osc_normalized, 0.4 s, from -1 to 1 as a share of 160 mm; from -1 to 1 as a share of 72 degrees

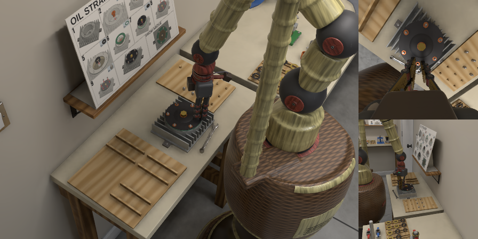R 302 156 81, 0 0 -100, 95 -32 0, 15. Camera -601 755 1329, 56 -32 -77, -47 -88 3

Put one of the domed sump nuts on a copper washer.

[0.169, -0.070, 0.164, -0.002, 0.001, -0.113, 0.70]
